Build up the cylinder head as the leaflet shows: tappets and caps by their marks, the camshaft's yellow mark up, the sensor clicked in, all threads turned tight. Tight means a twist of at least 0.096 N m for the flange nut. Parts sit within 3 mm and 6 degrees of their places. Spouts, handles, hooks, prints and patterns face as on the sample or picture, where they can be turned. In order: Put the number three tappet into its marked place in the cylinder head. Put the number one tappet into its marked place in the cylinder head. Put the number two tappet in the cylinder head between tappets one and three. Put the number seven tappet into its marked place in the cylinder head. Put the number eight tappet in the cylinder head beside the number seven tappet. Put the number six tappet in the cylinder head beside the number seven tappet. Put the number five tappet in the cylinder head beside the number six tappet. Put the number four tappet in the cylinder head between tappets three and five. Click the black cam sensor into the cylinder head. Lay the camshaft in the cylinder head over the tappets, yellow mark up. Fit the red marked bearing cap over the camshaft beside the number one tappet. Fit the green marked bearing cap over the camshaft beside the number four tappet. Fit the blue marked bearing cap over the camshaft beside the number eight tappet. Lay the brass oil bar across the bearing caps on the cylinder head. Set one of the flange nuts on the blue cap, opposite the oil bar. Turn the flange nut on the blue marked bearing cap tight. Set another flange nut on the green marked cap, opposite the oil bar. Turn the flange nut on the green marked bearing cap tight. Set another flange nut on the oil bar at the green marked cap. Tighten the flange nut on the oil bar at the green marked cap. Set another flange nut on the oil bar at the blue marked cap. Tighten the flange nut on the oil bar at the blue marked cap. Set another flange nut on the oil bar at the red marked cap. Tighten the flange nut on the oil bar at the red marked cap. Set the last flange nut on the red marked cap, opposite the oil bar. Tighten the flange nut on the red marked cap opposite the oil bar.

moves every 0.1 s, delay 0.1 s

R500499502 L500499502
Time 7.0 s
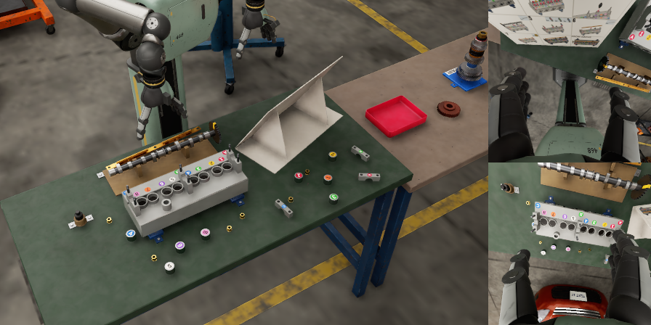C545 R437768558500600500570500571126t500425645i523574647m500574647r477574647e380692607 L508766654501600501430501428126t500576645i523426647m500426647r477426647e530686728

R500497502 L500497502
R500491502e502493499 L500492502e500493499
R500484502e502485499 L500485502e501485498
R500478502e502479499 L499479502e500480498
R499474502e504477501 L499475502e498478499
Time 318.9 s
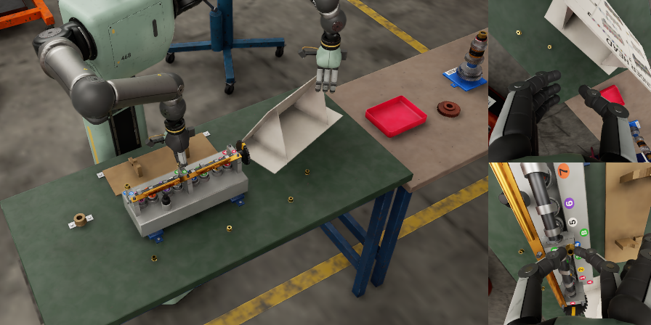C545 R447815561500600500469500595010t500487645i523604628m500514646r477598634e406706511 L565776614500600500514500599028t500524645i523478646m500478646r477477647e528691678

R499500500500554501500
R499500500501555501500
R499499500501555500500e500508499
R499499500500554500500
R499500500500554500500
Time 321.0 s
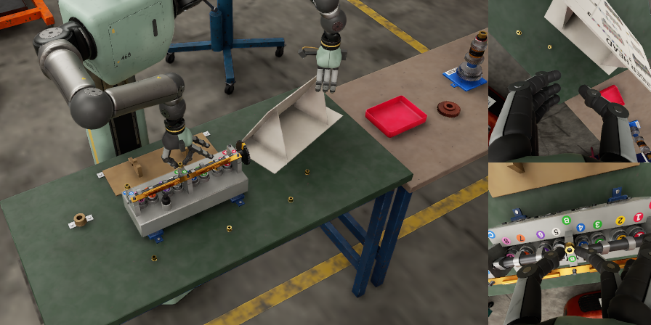C545 R447815561500600499586500551014t500484646i523604628m500515646r477597634e405713509 L565776614500600500514500599028t500524645i523478646m500478646r477477647e528691678

R498500500500446499500
R498500500499446499500t500498499
R498500501499446499500t500498500i500499501m500501500r500503497e506492505
R498500500500445500500r500504496
R499499500500446500500
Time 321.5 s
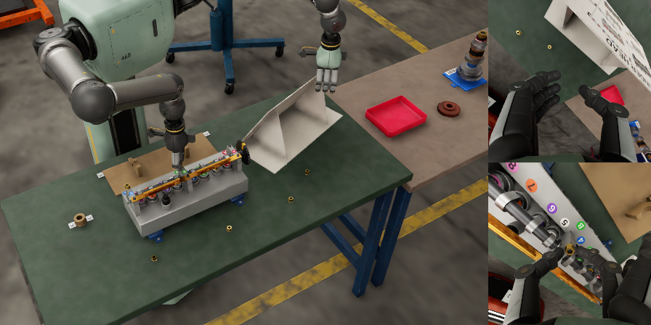C545 R447815561500600500501500600018t500482645i523603628m500518646r477597634e406709511 L565776614500600500514500599028t500524645i523478646m500478646r477477647e528691678

R499500500500446499500r500507494e505491505
R498500500499445499500r500506495
R498500501499446499500r500506495
R498499500500446499500r500502498
R498500500500446499500e505491506
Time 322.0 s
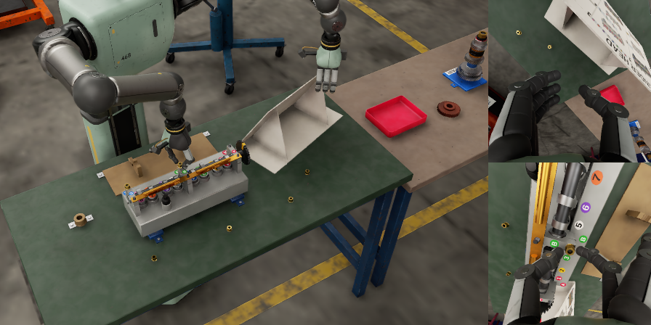C545 R447815561500600500415500553019t500481645i523603629m500518646r477602630e407704513 L565776614500600500514500599028t500524645i523478646m500478646r477477647e528692678

R498500500500446499500
R499499500500447499500r500502498
R498500500499446499500r500503497
R498500500499445499500e507491508
R498500500500446499500
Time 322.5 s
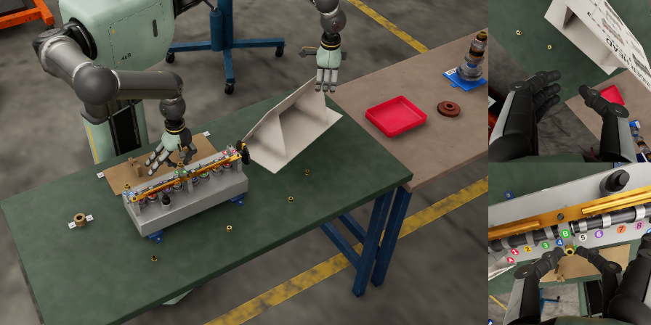C545 R447815561500600500411500455019t500481645i523603629m500518646r477600631e408699515 L565776614500600500514500599028t500524645i523478646m500478646r477477647e528692678

R499499501500445499500
R498500501500445499500e507491509
R498500500500446499500
R498500500499446499500
R498500500499446499500
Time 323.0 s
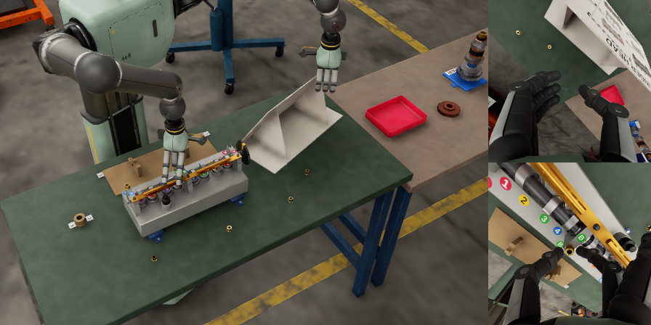C545 R447815561500600500492500400019t500481645i523603629m500518646r477600631e410693518 L565776614500600500514500599028t500524645i523478646m500478646r477477647e528692678

R498500500500449500500e507492509
R498500500500469500500
R499499500500489500500
hold
R498500500
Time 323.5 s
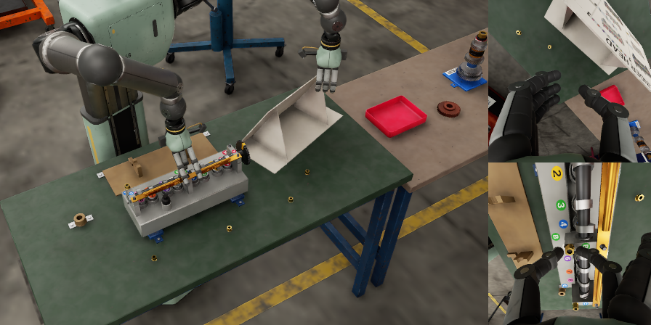C545 R447815561499600500549500413019t500481645i523603629m500518646r477600631e412690521 L565776614500600500514500599028t500524645i523478646m500478646r477477647e528692678

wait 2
Rt500503500m500498500r500502498
R499500499t500505500m500496500
hold
Rt500505500m500496500
Rt500499500m500496501
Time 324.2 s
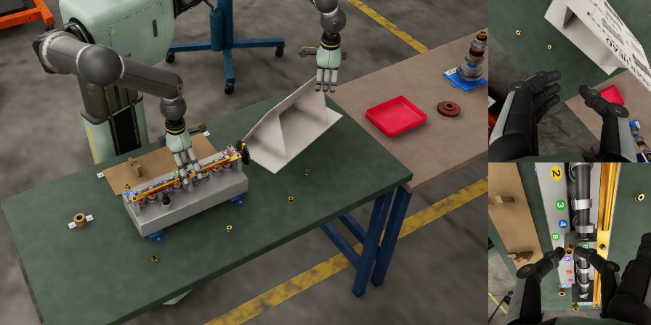C545 R447815561499600500549500413013t500484645i523603629m500515646r477600632e412690521 L565776614500600500514500599028t500524645i523478646m500478646r477477647e528692678

Rm500496501
Rt500506498m500494498
Rt500517493i500495504m500480490r500500499
Rt500522490i500501499m500474485r500505495
Rr500505495
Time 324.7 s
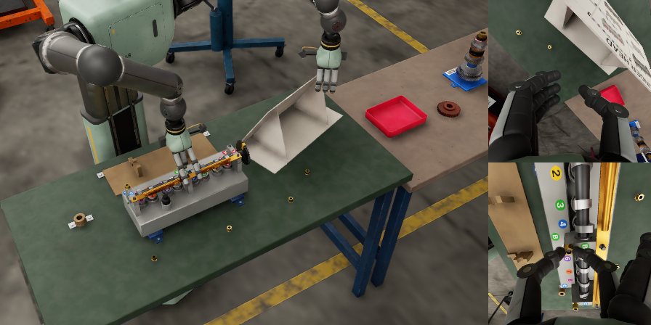C545 R447815561499600500549500413008t500485645i523601631m500511646r477598633e411690521 L565776614500600500514500599028t500524645i523478646m500478646r477477647e528692678

Rr500505495
Rr500505495
Rr500505495
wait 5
R498500500500510499500
R498500500500520500500
R498500500500528500500
R498500499500534500500
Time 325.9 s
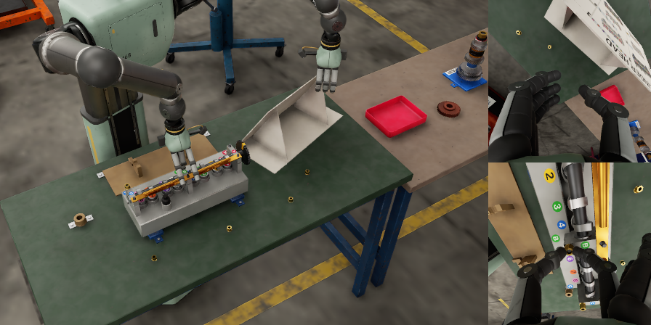C545 R447815561500600500536500407008t500486645i523603628m500511646r477600632e411691520 L565776614500600500514500599028t500524645i523478646m500478646r477477647e528692678

R498501499500539501500
R498501499500544501500e502508497
R498500499500545500500
R498501500500544500500
R498501500501544500500
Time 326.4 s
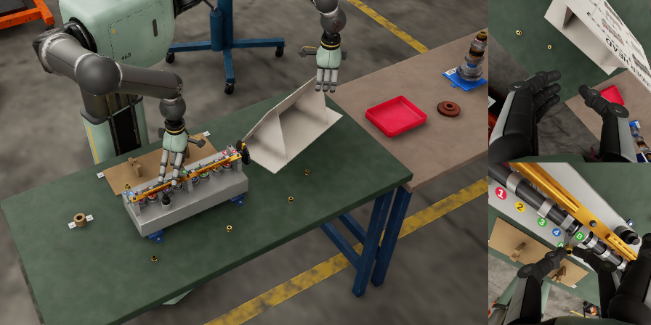C545 R447815561500600500462500408008t500486645i523603628m500511646r477600632e410695517 L565776614500600500514500599028t500524645i523478646m500478646r477477647e528691678

R498500499501545500500e500507498
R498500500500545501500
R498500500500545501500
R498501500500545501500
R498501500500545500500
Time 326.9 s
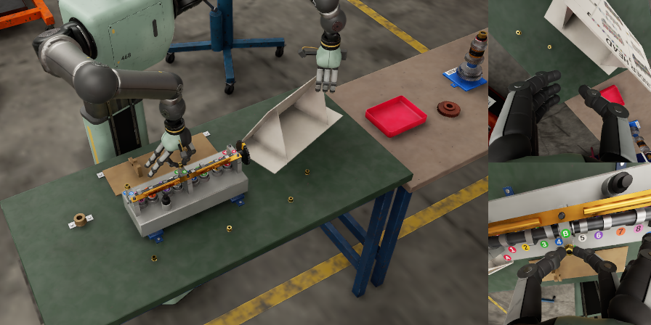C545 R447815561500600500406500467008t500486645i523603628m500511646r477600632e408699515 L565776614500600500514500599028t500524645i523478646m500478646r477477647e528692678

R498500500500544500500
R498500500501544501500e501508498
R498500500501544501500
R498500500500545500500
R498500500500545500500e502507500
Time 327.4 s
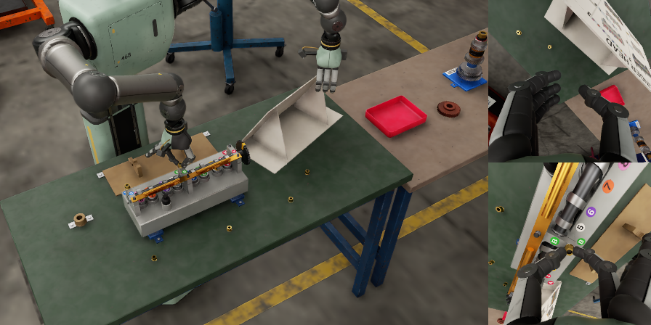C545 R447816561500600500413500549008t500486645i523603628m500511646r477600632e407704513 L565776614500600500514500599028t500524645i523478646m500478646r477477647e528691678

R498500500500545501500
R499500500500545501500
R499501500500544500500
R499500500500542500500e501507498
R499500500501539500500
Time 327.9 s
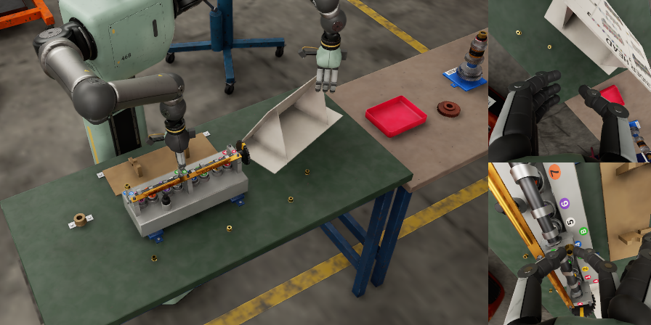C545 R447816561500600499479500598008t500487644i523603628m500512646r477600632e406708511 L565776614500600500514500599028t500524645i523478646m500478646r477477647e528692678

R499500500501535500500
R499500500500531500500
R499500500500527500500e503503501
R499500500500523500500
R499500500500519500500
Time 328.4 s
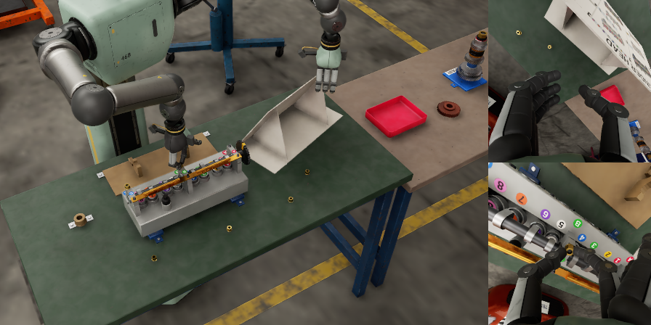C545 R447816561500600500540500591008t500486644i523603628m500512646r477600632e405711510 L565776614500600500514500599028t500524645i523478646m500478646r477477647e528691678

R499500500500516500500
R499500501500509500500
R498500501500503500500
hold
hold
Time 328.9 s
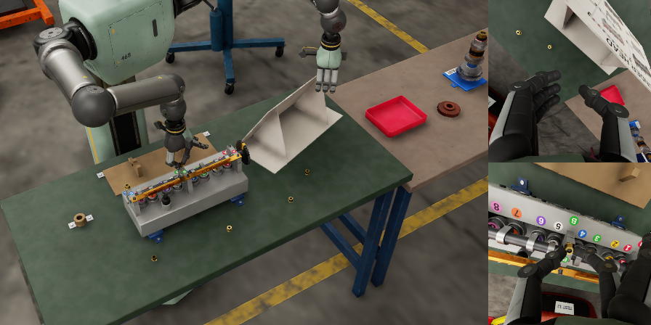C545 R448816561500600500560500580008t500486644i523603628m500513646r477600632e405712510 L565776614500600500514500599028t500524645i523478646m500478646r477477647e528691678

R497500501500495500500t500510496m500486494r500503498
R497500501500491500500t500501500m500499500r500501500
R498499501500490500500t500499500m500501500
R498499501500492500500r500499501
R498498501t500499499
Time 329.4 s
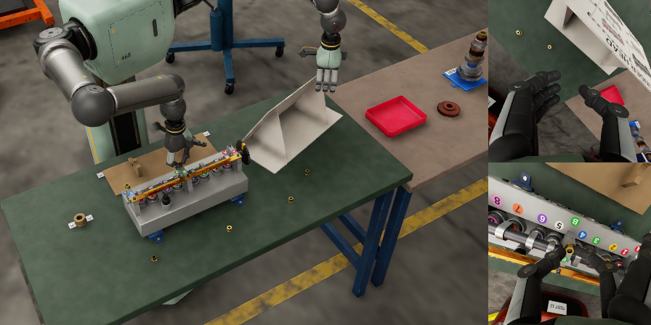C545 R447815561500600500552500586012t500485645i523603628m500514647r477601631e405711510 L565776614500600500514500599028t500524645i523478646m500478646r477477647e528691678

R498495501m500501499
R498490500t500497499m500503499
R498487500t500497500m500503500
R498491500r500501499
Rt500498501i500499501m500502501r500502498
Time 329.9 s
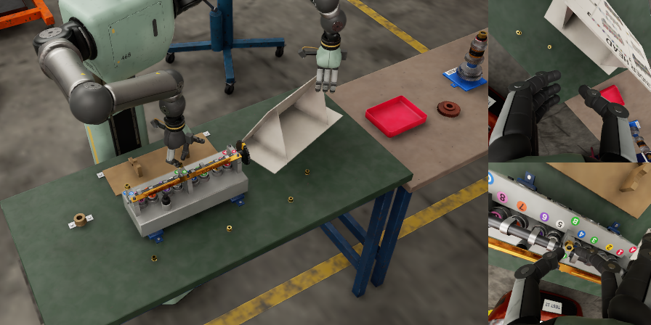C545 R447812561500600500549500587016t500482644i523603628m500516646r477600632e405709510 L565776614500600500514500599028t500524645i523478646m500478646r477477647e528691678

Re504498503
Rr500503497
Rt500499500
R499498500t500498500m500501500r500504496
R500490499t500497500m500503500
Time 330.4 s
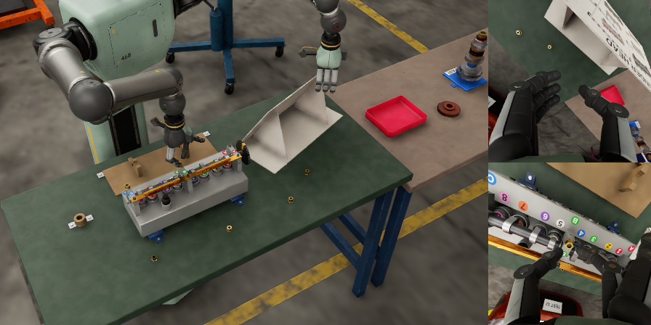C545 R447811561500600500549500587020t500480645i523603629m500518647r477599632e405708510 L565776614500600500514500599028t500524645i523478646m500478646r477477647e528692678

R502481496500499500500r500503498
R509480490500498500500
R516486484500495500500r500503497
R521494480500483500500
R523501478500471500500r500501499e508494506
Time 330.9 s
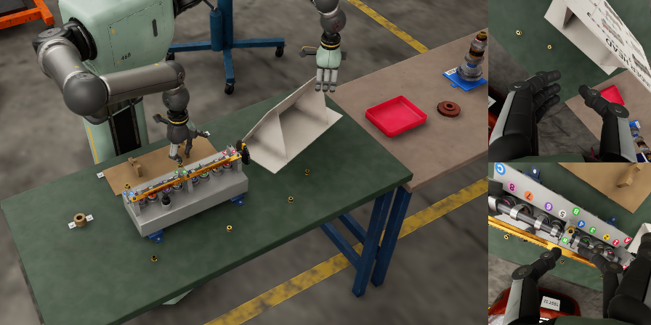C545 R452803557500600500545500589025t500478645i523602629m500521647r477602630e402703510 L565776614500600500514500599028t500524645i523478646m500478646r477477647e528692678

R523506477500460500500
R524508477500452500500
R522509479500449500500
R521509480500448500500e520497513
R521509479501448500500e521495515
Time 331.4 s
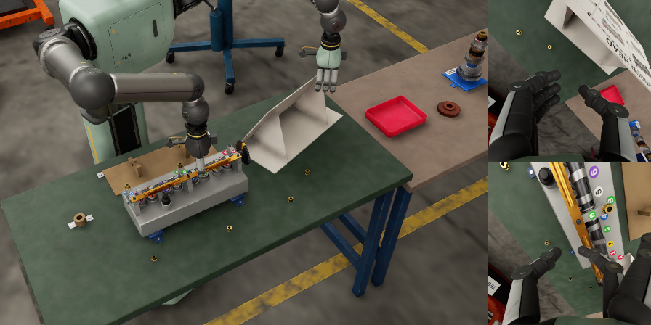C545 R465806545498600500472499596026t500478645i523602629m500521647r477603629e407701513 L565776614500600500514500599028t500524645i523478646m500478646r477477647e528692678

R521509479501449500500e522496517
R522511479501450500500
R522513479501452500500
R519515481501462500500e522515513
R516518484501474499500e517526506
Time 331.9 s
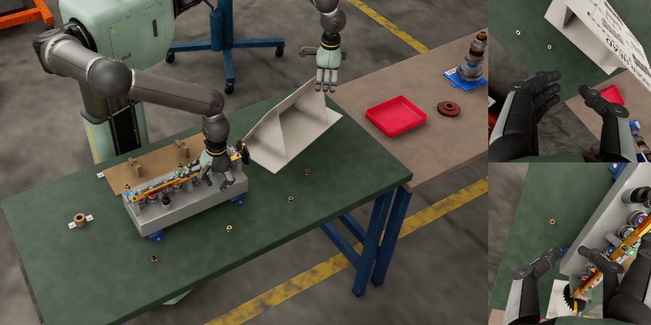C545 R478812533495600500406495533026t500478645i523602629m500521647r477603629e417699521 L565776614500600500514500599028t500524645i523478646m500478646r477477647e528692678

R514527486501487499500e517536505
R512538486500496500500e520541509
R508551491e519551509
R503556496e516552511
R499546500e511543511
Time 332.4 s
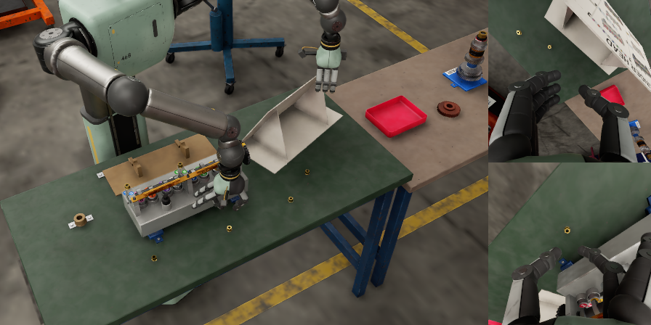C545 R486830525494600501401494509026t500478645i523602629m500521647r477603629e425718523 L565776614500600500514500599028t500524645i523478646m500478646r477477647e528692678

R498528500e505532508
R497514501
R497505500
R498501501
hold
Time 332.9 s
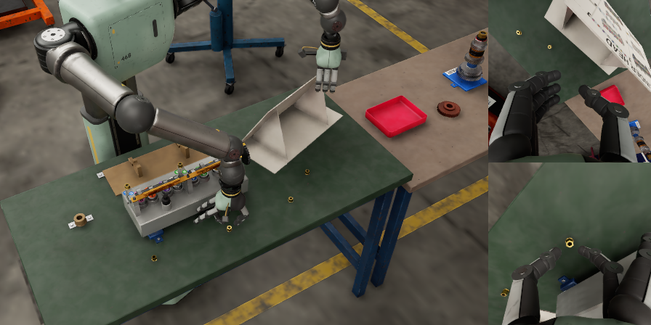C545 R486845525494600501401494509026t500478645i523602629m500521647r477603629e426731525 L565776614500600500514500599028t500524645i523478646m500478646r477477647e528692678

hold
hold
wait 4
R497499500
hold
hold
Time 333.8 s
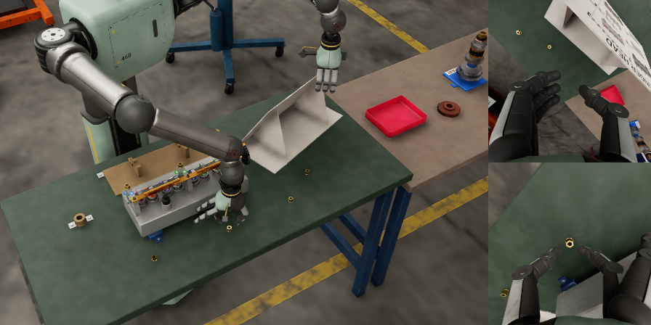C545 R486845525494600501401494509026t500478645i523602629m500521647r477603629e426731525 L565776614500600500514500599028t500524645i523478646m500478646r477477647e528692678

hold
R497507501t500502499m500497499
R496514501t500508497i500497503m500488496r500497503
R496517501500500499500t500503499i500500501m500496499r500500501
R497514500t500509498i500496503m500488496r500496503
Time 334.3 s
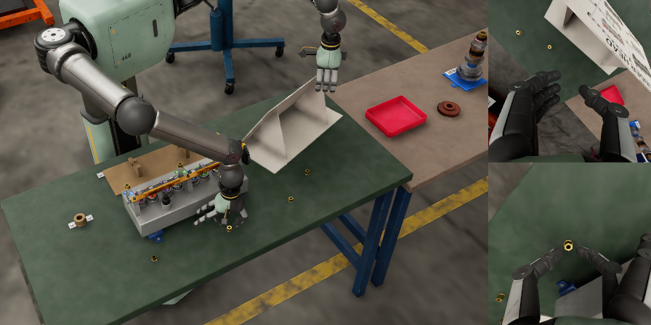C545 R486849526495600501401495509016t500481644i523602630m500515645r477602630e426733525 L565776614500600500514500599028t500524645i523478646m500478646r477477647e528692678

R496509500t500497501i500501499m500505502r500501499
Ri500503498
Rt500495502i500503498m500508503r500503498
Ri500503497m500504501r500504496
Rt500500501m500499501r500502498
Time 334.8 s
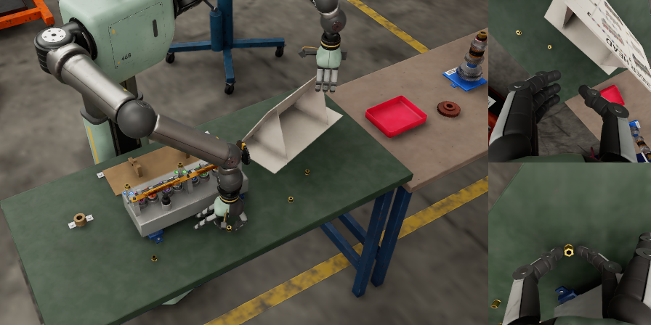C545 R485852526495600501401495509021t500480644i523601630m500519647r477600631e426736526 L565776614500600500514500599028t500524645i523478646m500478646r477477647e528692678

Rt500504500m500495500r500502498
Rt500505500
Rt500505500m500494500
Rt500505500m500494500
Rt500505500
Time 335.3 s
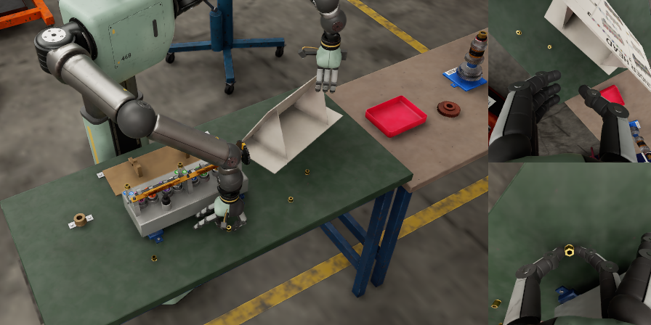C545 R486852526495600501401495509012t500484645i523603629m500514647r477603629e426736526 L565776614500600500514500599028t500524645i523478646m500478646r477477647e528692678

Rt500502499m500495498
Rt500507497i500496504m500488494r500496504
Rt500511495i500494505m500481491r500494505
Rt500513495i500494505m500481491r500494505
Rt500513494i500494505m500481491r500494505
Ri500494505r500494505
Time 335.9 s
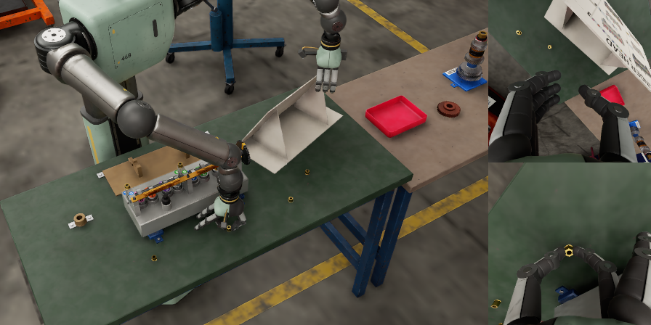C545 R485852526495600501401495509009t500485645i523598633m500511646r477598633e426736526 L565776614500600500514500599028t500524645i523478646m500478646r477477647e528692678

Ri500493505r500493505
Rt500512495i500494504r500494504
R498498500
R498489500i500495503r500495503
R498479500i500495503r500495503
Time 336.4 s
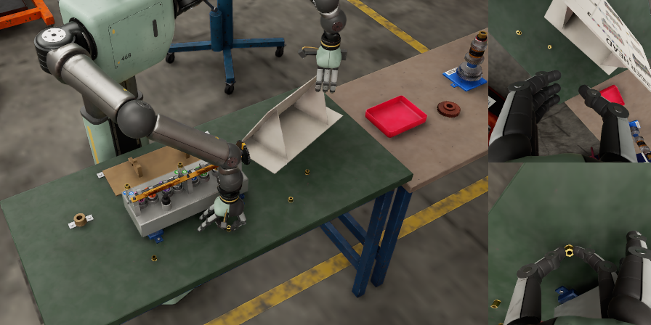C545 R485852526495600501401495509008t500486644i523589639m500512646r477589639e426736526 L565776614500600500514500599028t500524645i523478646m500478646r477477647e528692678

R498473500500495500500
R497470501500488500500i500496502r500496502
R496463503499476500500
R492459505499465500500
R487459508499457500500i500497501r500497501
